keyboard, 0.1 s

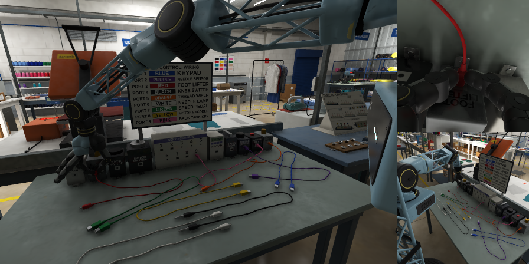R -439 389 722, -8 98 16, -88 1 -48, 6, tips 0 -17 175, 30 126 155, 0 12 177, -30 126 155. Camera 451, 0 30 95, 100 1 0

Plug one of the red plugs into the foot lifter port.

> d2 r2 s4 x6 thumb 0 -11 5 middle 0 15 8
